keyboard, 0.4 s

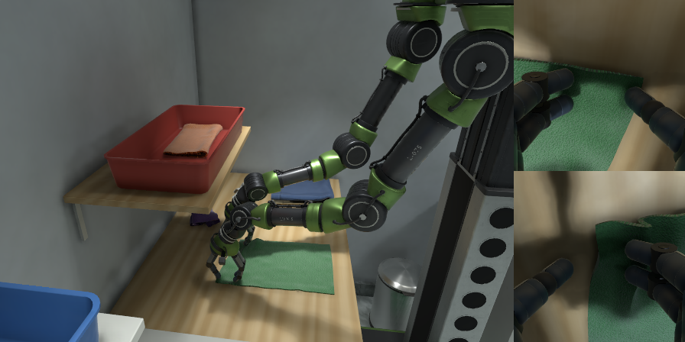R -69 777 1051, 2 100 -1, 98 -2 -19, 41, tips 0 -30 145, 12 29 146, -12 28 147. L -96 776 860, 3 100 -1, -99 3 11, 40, tips 0 29 146, 12 -28 146, -12 -28 146. Base. Camera 806, 0 43 90, 100 0 0

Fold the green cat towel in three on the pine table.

R> d2 r2 x1
